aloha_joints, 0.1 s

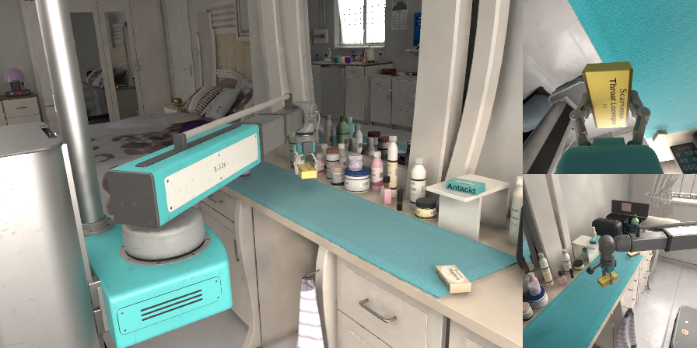R joints -35 151 129 0 -90 -31, 673 436 191, 0 0 -100, 91 -41 0, 49. Torso joints 656. Camera -170 -754 625, 47 83 -29, 86 -51 -6
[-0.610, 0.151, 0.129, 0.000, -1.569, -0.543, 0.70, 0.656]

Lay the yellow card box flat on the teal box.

[-0.610, 0.151, 0.129, 0.001, -1.569, -0.543, 0.65, 0.672]
